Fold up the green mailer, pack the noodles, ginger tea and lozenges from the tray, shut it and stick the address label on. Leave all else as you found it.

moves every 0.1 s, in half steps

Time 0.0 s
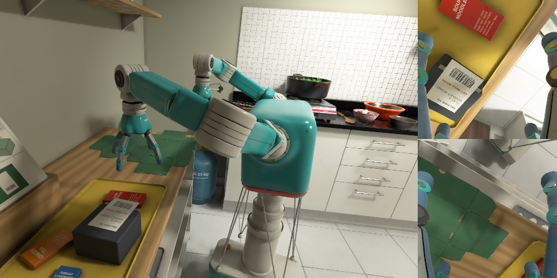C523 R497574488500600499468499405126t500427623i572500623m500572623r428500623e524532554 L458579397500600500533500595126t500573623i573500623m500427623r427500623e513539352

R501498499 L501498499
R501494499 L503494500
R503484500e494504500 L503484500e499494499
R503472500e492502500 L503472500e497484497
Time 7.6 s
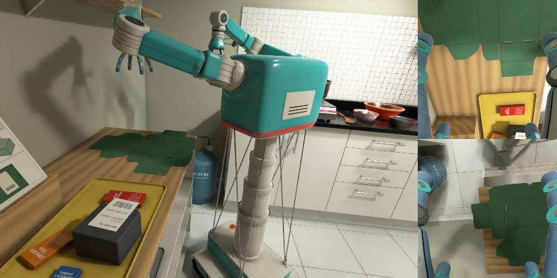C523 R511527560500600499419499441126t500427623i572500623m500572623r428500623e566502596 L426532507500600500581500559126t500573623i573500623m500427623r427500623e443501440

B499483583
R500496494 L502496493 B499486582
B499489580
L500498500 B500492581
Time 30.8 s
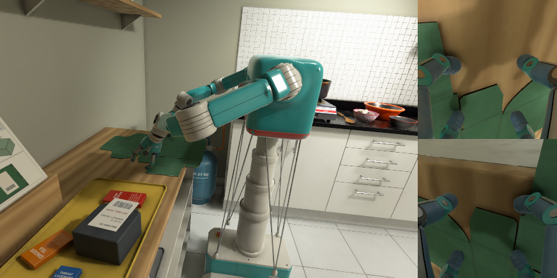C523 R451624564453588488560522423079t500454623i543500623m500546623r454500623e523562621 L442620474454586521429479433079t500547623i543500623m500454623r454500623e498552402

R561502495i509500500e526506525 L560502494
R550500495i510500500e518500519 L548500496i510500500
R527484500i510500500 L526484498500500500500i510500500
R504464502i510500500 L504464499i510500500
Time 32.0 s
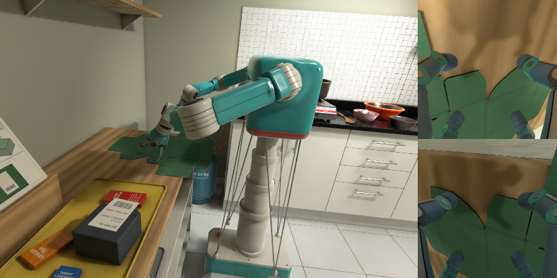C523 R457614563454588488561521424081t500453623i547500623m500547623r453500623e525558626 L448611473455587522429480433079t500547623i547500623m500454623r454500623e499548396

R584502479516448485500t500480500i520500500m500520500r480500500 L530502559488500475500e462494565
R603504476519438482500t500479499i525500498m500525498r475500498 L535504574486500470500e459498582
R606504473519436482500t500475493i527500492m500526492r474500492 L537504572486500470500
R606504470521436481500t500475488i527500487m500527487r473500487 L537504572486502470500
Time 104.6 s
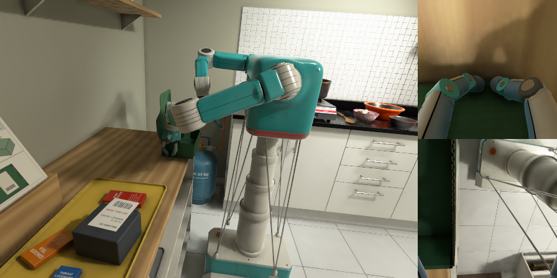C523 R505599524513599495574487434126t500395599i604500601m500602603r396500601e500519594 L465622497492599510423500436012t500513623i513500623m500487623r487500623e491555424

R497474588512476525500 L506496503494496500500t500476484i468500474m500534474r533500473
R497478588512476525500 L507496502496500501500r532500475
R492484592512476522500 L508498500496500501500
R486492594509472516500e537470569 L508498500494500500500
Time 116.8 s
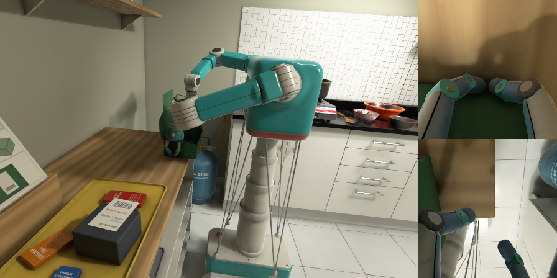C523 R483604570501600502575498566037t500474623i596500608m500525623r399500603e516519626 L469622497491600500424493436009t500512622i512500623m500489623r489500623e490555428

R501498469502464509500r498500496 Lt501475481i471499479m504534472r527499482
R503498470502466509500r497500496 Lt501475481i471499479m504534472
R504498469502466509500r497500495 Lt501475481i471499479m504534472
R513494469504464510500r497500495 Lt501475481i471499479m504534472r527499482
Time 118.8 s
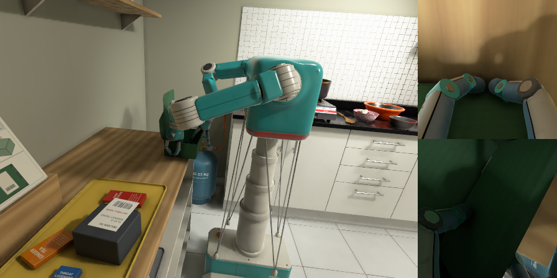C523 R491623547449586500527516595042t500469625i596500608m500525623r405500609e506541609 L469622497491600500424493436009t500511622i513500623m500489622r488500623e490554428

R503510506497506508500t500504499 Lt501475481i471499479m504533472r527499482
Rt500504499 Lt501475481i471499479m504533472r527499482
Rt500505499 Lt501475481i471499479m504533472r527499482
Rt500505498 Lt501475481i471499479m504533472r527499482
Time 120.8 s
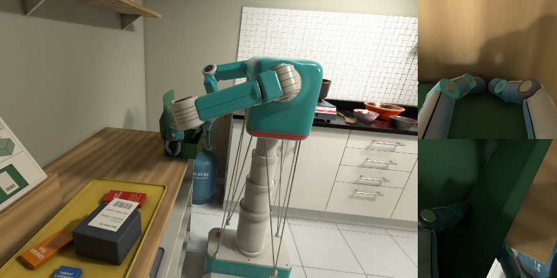C523 R492624550447585498528519594031t500466625i596500608m500511624r405500610e509543613 L469622497491600500424493435009t500511622i512500623m500489622r488500623e490555428

R504496513497498500500m500494499 Lt502475481i469499477m505534472r526499482
R502498514497498500500m500496499 Lt502475481i470499478m505534472r526499482
R502498514499498501500t500516495i498500502m500487492r500500499 Lt502475481i470499478m505534471r526499482
R504498516499498501500t500529488i495500504m500474478r502500502 Lt502475481i470499477m505534471r526499482
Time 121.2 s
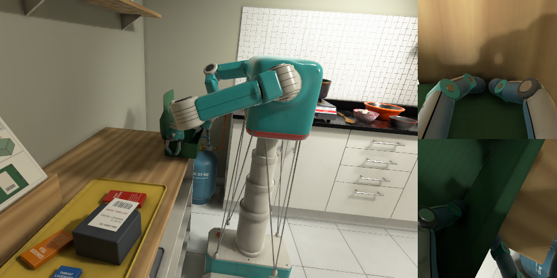C523 R492624551447585495526522594026t500464625i596500609m500503622r406500610e511542616 L469622498491600500424493435009t500511622i512500623m500489623r488500623e490555428

R504498516497500500500t500540479i495500504m500466463r504500503 Lt502475481i469499476m505534471r526499482
R505498514t500541476i495500504r505500504 Lt502475481i468499475m505534471r526499482
R504498513500500500500i495500504m500473468r505500504 Lt502475481i469499475m505534471r526499482
R504498510t500537479i495500504m500474470r505500504 Lt502475481i471499479m505534471r526499482
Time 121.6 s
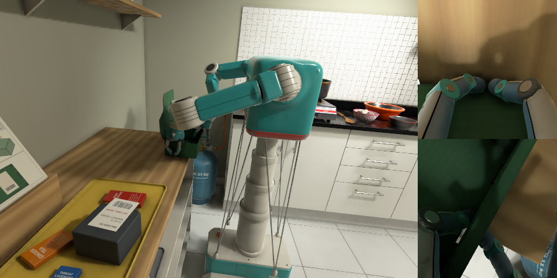C523 R492624553447585493525524594002t500476621i589500614m500491613r411500615e512542619 L469622498491600500424494436009t500511622i512500623m500489623r488500623e490555428

Rt500529482i494500504m500479477 Lt502475481i472499480m505534471r526499482
Ri494500504m500479478 Lt502475481i472499480m505534471r526499482
R504498504506506500500i495500503r502500501 Lt502475481i471499479m505534471r526499482
R504502502513510499500i495500503m500480477 Lt502475481i471499479m505534471r526499482
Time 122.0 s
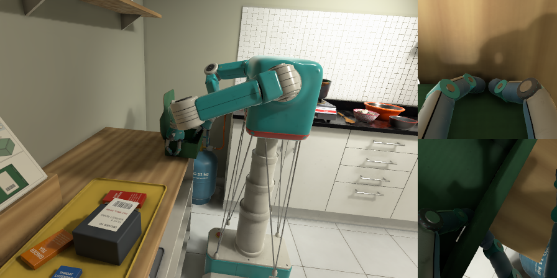C523 R492624553447585496527521594003t500475622i583500618m500491614r415500618e512542618 L469622498491600500424493436009t500511622i512500623m500489623r488500623e490555428

R503504497517512498500 Lt502475481i472499480m505534471r526499482
R502508496520514498500t500531480i497500502r503500501 Lt502475481i472499480m505534471r526499482
R502510496517512498500r504500502e479510457 Lt502475481i472499480m505534471r526499482
Rr505500502 Lt502475481i471499479m505534471r526499482
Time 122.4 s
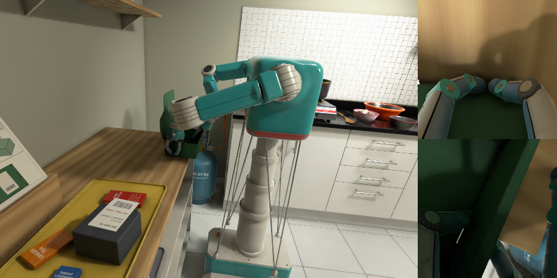C523 R492624552447584509534510594003t500476621i580500620m500493615r419500619e507544610 L469622497491600500424493436009t500511622i512500623m500489623r488500623e490555428

Rt500529482i500500499m500477474r505500503 Lt502475481i471499479m505534471r526499482
R501510504503502497500 Lt502475481i472499480m505534471r526499482
Ri500500499r504500502 Lt502475481i472499480m505534471r526499482
Ri496500502m500477475r502500500 Lt502475481i472499480m505534471r526499482
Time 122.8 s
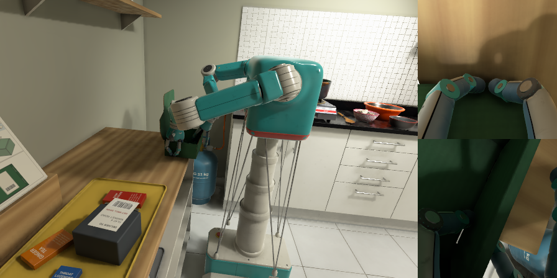C523 R492624552448585510534510594003t500476621i579500620m500493615r424500622e507543609 L469622497491600500424493436009t500511622i512500623m500489623r488500623e490555428

R501510501t500524487i495500502m500483484r501500500 Lt502475481i472499480m505534471r526499482
R500512497506504497500t500518491i495500502m500489492r502500501 Lt502475481i472499480m505534471r526499482
R500512494509504498500t500512495m500497498 Lt502475481i472499480m505534471r526499482
R500512492509504498500t500508497m500500501r501500501 Lt502475481i472499480m505534471r526499482
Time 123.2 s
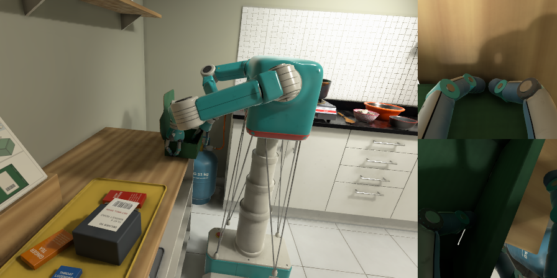C523 R492624551448584513535508593004t500477621i574500622m500495617r425500622e506544607 L469622497491600500424493436009t500511622i512500623m500489623r488500623e490555428

R500512492506504497500t500504499i501500500m500500501 Lt502475481i472499480m505534471r526499482
R500508492506504497500t500502500m500499500r500500499 Lt502475481i472499480m505534471r526499482
R500502494506504500500m500497499r499500499 Lt502475481i472499480m505534471r526499482
R502500496503502500500t500501500r499500499 Lt502475481i472499480m505534471r526499482
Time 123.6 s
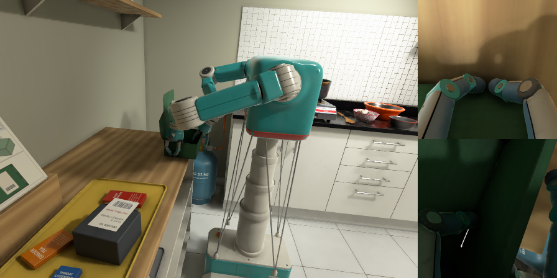C523 R492626550449584518538503593007t500478621i575500622m500499620r426500622e505546603 L469622497491600499424493435009t500511622i512500623m500489623r488500623e490555428

Rt500501501 Lt502475481i472499480m505534471r526499482
Rt500500501i501500499r498500499 Lt502475481i472499480m505534471r526499482
Ri503500499r497500499 Lt502475481i472499480m505534471r526499482
Ri501500499m500498499r499500500 Lt502475481i472499480m505534471r526499482
Rt500500499i499500501m500499500r501500501 Lt502475481i472499480m505534471r526499482
Rt500499499i498500501m500502500r502500501 Lt502475481i472499480m505534471r526499482
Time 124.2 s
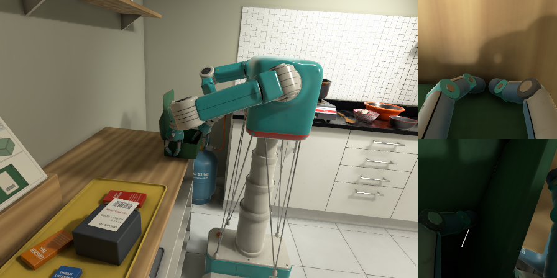C523 R492626550449584518538503593009t500478621i576500622m500500621r424500622e505546603 L469622497491600499424493436009t500511622i512500623m500489623r488500623e490554428

Rt500497500m500503500 Lt502475481i472499480m505534471r526499482
Rt500496500m500503499 Lt502475481i472499480m505534471r526499482
Rt500498500 Lt502475481i472499480m505534471r526499482
Rt500502500m500502500 Lt502475481i472499480m505534471r526499482
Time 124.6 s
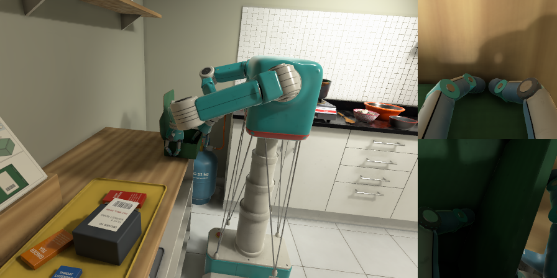C523 R492626550449584518538503593015t500474621i575500622m500503620r425500622e505546602 L469622497491600500424493436009t500511622i512500623m500489623r488500623e490554428

Rt500504500i501500499m500502501r499500499 Lt502475481i472499480m505534471r526499482
R500482497496496496500t500504501i511500494m500513502r489500494 Lt502475481i472499480m505534471r526499482
R499458493489490488500t500504501i514500492m500515502r486500492 Lt502475481i472499480m505534471r526499482
R500440492487488480500t500503501i514500492m500513502r486500492 Lt502475481i472499480m505534471r526499482
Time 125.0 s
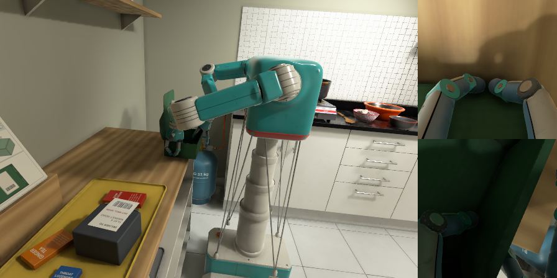C523 R491622549453587513535505594019t500479622i584500618m500511621r417500618e505542605 L469622497491600500424493435009t500511622i512500623m500489623r488500623e490555428

R502432493490488474500t500502501i510500493r490500493 Lt502475481i472499480m505534471r526499482
R503428497494492470500i507500494m500504501r492500494 Lt502475481i472499480m505534471r526499482
R506426503496496469500i504500496 Lt502475481i472499480m505534471r526499482
R505436512495504472500i503500497 Lt502475481i472499480m505534471r526499482
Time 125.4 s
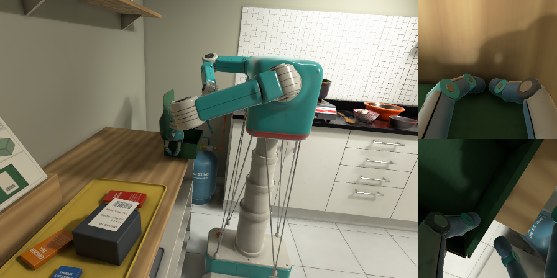C523 R492606549475597505531503595025t500481623i592500612m500519623r406500610e506528612 L469622497491600500424493435009t500511622i512500623m500489623r488500623e490555428

R505454526495518477500e516458529 Lt502475481i472499480m505534471r526499482
R506472536495528483500r499500499 Lt502475481i472499480m505534471r526499482
R504484540495532488500r499500499 Lt502475481i472499480m505534471r526499482
R503490541496534490500 Lt502475481i472499480m505534471r526499482
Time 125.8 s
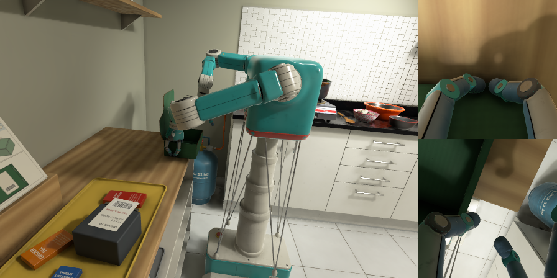C523 R494601556487599505550502586025t500481623i591500613m500519623r405500610e511521619 L469622497491600499424493435009t500511622i512500623m500489623r488500623e490554428

R503490541498534491500 Lt502475481i472499480m505534471r526499482
R503490541496534493500 Lt502475481i472499480m505534471r526499482
R504490540496534493500 Lt502475481i472499480m505534471r526499482
R505490541496534493500 Lt502475481i472499480m505534471r526499482
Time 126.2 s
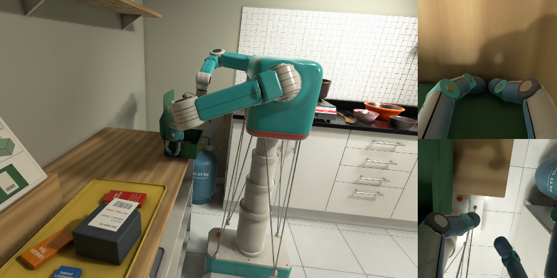C523 R494599565494600504571501570025t500481623i591500613m500519623r405500610e516520627 L469622497491600499424493435009t500511622i512500623m500489623r488500623e490554428

R503490541496534493500 Lt502475481i472499480m505534471r526499482
R503490541495534491500 Lt502475481i472499480m505534471r526499482
R503490541496534490500 Lt502475481i472499480m505534471r526499482
R503492533497526494500 Lt502475481i472499480m505534471r526499482
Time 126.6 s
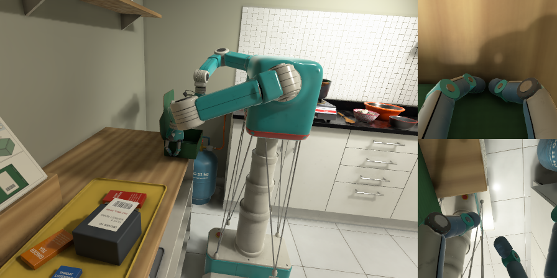C523 R495597574502600502586498550025t500481623i591500613m500519623r405500610e523519633 L469622497491600499424493435009t500511622i512500623m500489623r488500623e490554428

Lt502475481i472499480m505534470r526499482
R501498501500502500500 Lt502475482i472499481m505534471r526499483
R501498499 Lt502475482i472499481m505534471r526499483
Lt502475481i472499480m505534470r526499482
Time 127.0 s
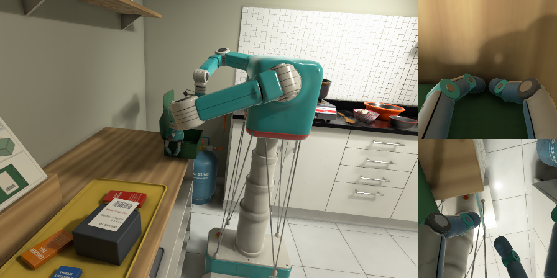C523 R495597575502600501588498548025t500481623i591500613m500519623r405500610e525519635 L469622497491600500424493435009t500511622i512500623m500489623r488500623e490554428

R488496508501508499500t500505500i505500496m500495500e497492497 Lt502475481i472499480m505534470r526499482
R462496524503522500500 Lt502475481i472499480m505534470r526499482
R444496533504532502500t500505500m500495500 Lt502475482i472499481m505534471r526499483
R438496536506536500500t500501500m500499500 Lt502475482i472499481m505534471r526498483
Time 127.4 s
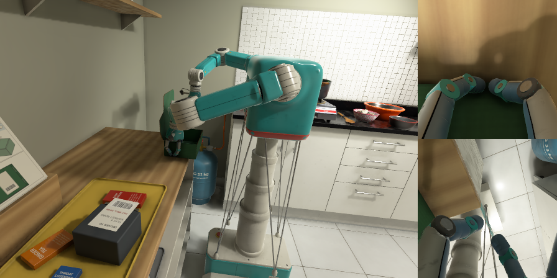C523 R488597579502600503594497535016t500485623i595500610m500515623r405500610e524518634 L469622497491600499424493435009t500511622i512500623m500489623r488500623e490555428

R438496536507538502500t500508496i500500499m500488494r500500499 Lt502475482i472499481m505534471r526498483
R439496534506536503500t500502500i501500499m500497500r499500499 Lt502475481i472499480m505534470r526498482
R439496537506536503500t500506497i499500500m500491495r499500499 Lt502475481i472499480m505534470r526498482
R439496537506536500500t500512493i498500501m500483489r501500501 Lt502475482i472499481m505534471r525498483
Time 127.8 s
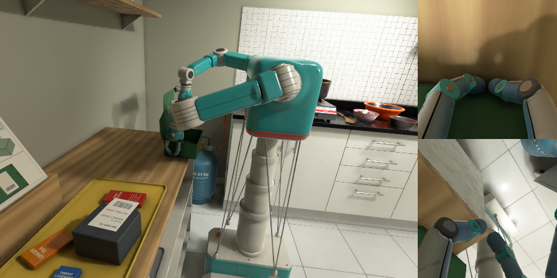C523 R472597589503600508600497504002t500492621i593500611m500507620r407500611e521519632 L469622497491600499424493435009t500511622i512500623m500489623r488500623e490555428

R445496523504532502500t500502499i502500498m500497499r498500498 Lt502475482i472498481m505534471r525498483
R453496502504528502500t500504498i501500499m500494497r500500499 Lt502475482i472498481m505534471r525498483
R479494484504520502500t500499501i497500503m500501502r505500504 Lt502475482i472498481m505534471r525498483
R518494470t500495503i505500496m500508505r498500498 Lt502475482i472498481m506534471r525498483
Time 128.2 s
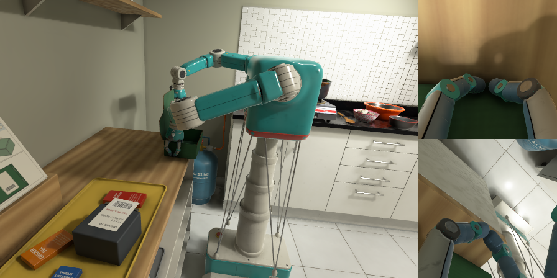C523 R465597588504599510599498486000t500493621i590500614m500504619r410500614e516520627 L468622497491600499424493435009t500511622i512500623m500489623r488500623e490555428

R554494470r493500494 Lt502475482i472498481m506534471r525498483
R572492480i504500496r493500494e522480521 Lt502475482i472498481m506534471r525498483
R573492479500502500500i503500498r494500495 Lt502476482i472498481m506534471r526498483
R566492466499508499500i502500498m500501500r496500496 Lt502476481i472498480m505534470r526498483
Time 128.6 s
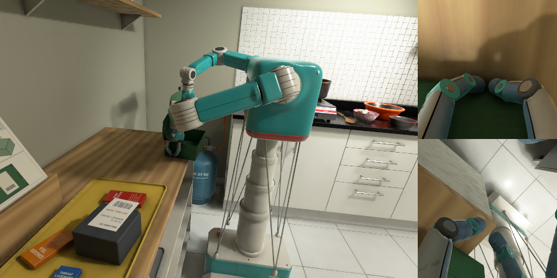C523 R477596584503599511599498484009t500488623i594500611m500511623r407500611e520517630 L469622497491600499423493436009t500511622i513500624m500489622r488500623e489555428

R553494448499514499500r495500495 Lt502475481i471499479m506533470r526498482
R534496433500518500500r493500494 Lt502475481i471499479m506533470r526498482
R513496423500522500500r494500494 Lt502475481i471499479m506533470r526499482
R493498422500522500500 Lt502475481i471499479m506533471r525499483
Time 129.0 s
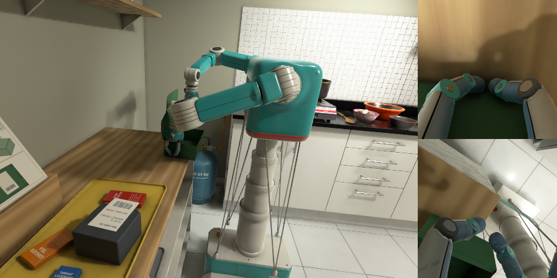C523 R484595568505599510595499469010t500488623i596500608m500512623r407500611e515518625 L468622496491600500424493436009t500512622i513500624m500489622r488500623e489555427

R475500428500522500500r494500494 Lt502475481i471499479m506533471r525499483
R456500437500520500500r495500495 Lt502475481i471499479m506533471r525499483
R445502458500514500500r496500496 Lt502475481i471499479m506533471r525499483
R443502479499508501500r496500496 Lt502475481i470499478m506533471r524499483
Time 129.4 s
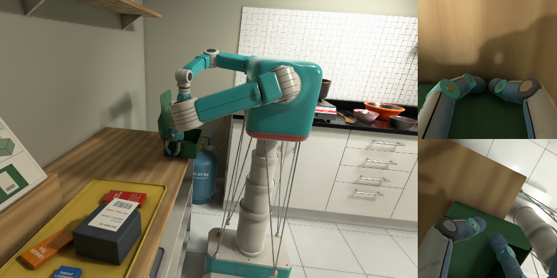C523 R474596557506599510590499457010t500488623i596500608m500512623r405500608e506521612 L468622497491600500424493435009t500512622i513500623m500489622r489500623e489555428

R476500498499502501500r495500496 Lt502475481i470499478m506533471r524499484
R534494510500496500500r496500497 Lt502475481i470499478m506533471r524499484
R564492531500488500500r498500498 Lt502475481i471499478m506534471r524499484
R562492555499482501500r498500498 Lt502475481i472499480m506534471r524499484
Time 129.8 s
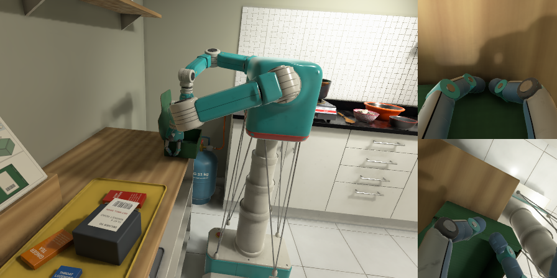C523 R481596561505599510593499462010t500488623i596500608m500512623r402500606e508520615 L469622497491600500424493435009t500512622i512500623m500489622r489500623e489555428

R542494578500476500500 Lt502475481i472499480m506534471r524499484
R522496594500470500500e555482569 Lt502475481i472499480m506534471r524499484
R513496578500474500500r503500503 Lt502475481i472499480m506534471r524499484
R507496537r504500504 Lt502475481i472499480m506534471r524499484
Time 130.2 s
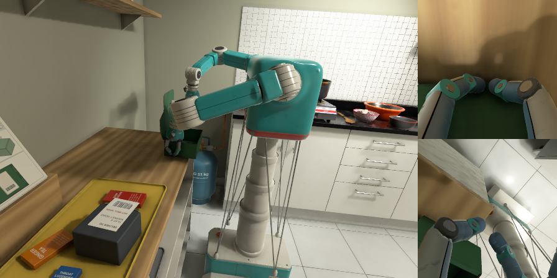C523 R485595577503599510598499479010t500488623i596500608m500512623r400500605e519517629 L469622497491600499424493435009t500512622i513500623m500489622r489500623e490554428

Lt502475481i472499480m506534471r524499484
Lt502475481i472499480m506534471r524499484
Lt502475481i472499480m506533471r524499484
Lt502475481i472499480m506533471r524499484
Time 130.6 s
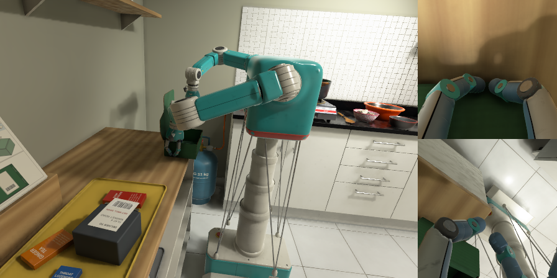C523 R485595578504599510598499480010t500488623i596500608m500512623r403500608e520517630 L469622497491600499424493435009t500512622i513500623m500489622r489500623e490555428

Lt502475481i472499480m506533471r524499484
Rt500490504i501500500m500510504r499500500 Lt502475481i472499480m506533471r524499484
Rt500460506i504500496m500540506r497500496 Lt502475481i472499480m506533471r524499484
Rt500428492i506500493m500571493r494500493 Lt502475481i472499480m506533471r524499484
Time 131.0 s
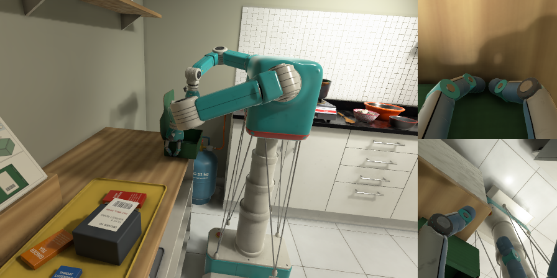C523 R485595578504599510598499480036t500474628i598500607m500524628r402500607e520517630 L469622497491600499424493435009t500512622i513500623m500489622r489500623e490555428

Rt500423474i507500492m500579475r493500492 Lt502475481i472499480m506533471r524499484
Rt500448472m500559469 Lt502475481i472499480m506533471r524499484
Rt500475479r494500493 Lt502475481i472499480m506533471r524499484
Lt502475481i472499480m506533471r524499484
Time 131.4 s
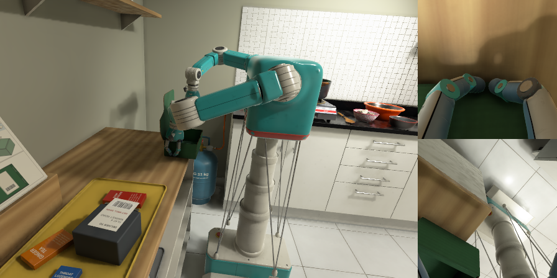C523 R485595578504599510598499480126t500398603i602500602m500601603r398500603e520517630 L469622497491600499424493435009t500512622i513500623m500489622r489500623e490554428

Ri503500496 Lt502475481i472499480m506533471r524499484
R501496501 L501498499t502475481i472499480m506533471r524499485
R501464501 L491496478t502475481i472499480m506533471r524499485
R501424499 L478494455t502475481i472499480m506533471r524499485
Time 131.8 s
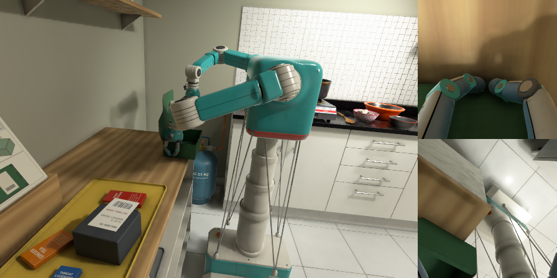C523 R485590579503599510598499480126t500395599i602500602m500604600r397500601e520515630 L467622494491600499424493435009t500511622i513500623m500489622r488500623e490554426

R504402496 L470496441t502475481i472499480m506533471r524499485
R507400496499502499500 L467498438500498500500t502475481i472499480m506533471r524499485
R516402494497508500500 L467498438t502475481i472499480m506533471r524499485
R527406486496514501500e522452504 L467498438t502475481i472499480m506533471r524499485
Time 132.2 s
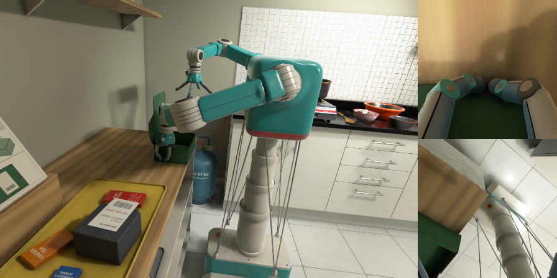C523 R487569577503600508597499475126t500395599i602500602m500604600r397500601e524505632 L459622481491600500425493435009t500511622i513500623m500489622r488500623e491552417

R536410477494518503500e524452502 L467496438500498500500t502475481i472499480m506533471r524499485
R542412475493522501500e524456502 L467496438t502475481i472499480m506533471r524499485
R543414476493522501500 L467498438t502475481i472499480m506533471r524498485
R542416478493522501500 L467498438t502475481i472499480m507533471r523498485
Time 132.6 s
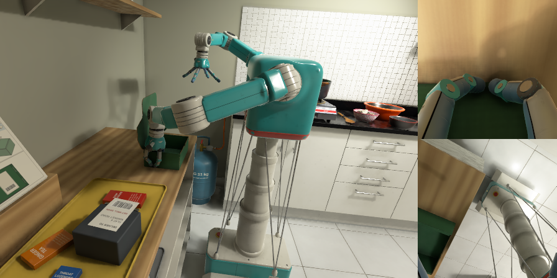C523 R494552572502600503593499462126t500395599i602500602m500604600r397500601e530495632 L452622469491600500425493434009t500511622i513500623m500489622r488500623e493550408

R529444484496514501500 L479498460t502475481i472499480m507533471r523498485
R513476493 L491496484t502475481i472499480m507533471r523498485
L500496500t502475481i472499480m507533471r523498485
Lt502475481i472499480m507533471r523498485
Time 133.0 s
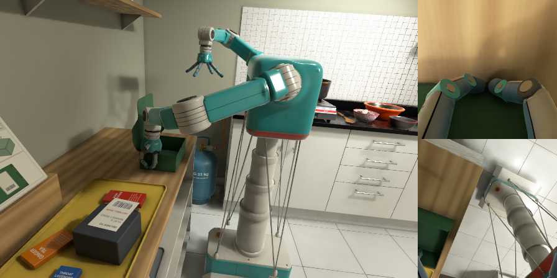C523 R498545570502600501590499456126t500395599i602500602m500604600r397500601e532492632 L449622463491600500425493434009t500511622i513500623m500489622r488500623e494549406

L503496500499498501500t502475481i472499480m507533471r523498485
Lt502475481i472499480m507533471r523498485
L500498500500500500500t501484490i482499489m505523485r515499492
L500498500t500497499i497500499m501504498r503500499
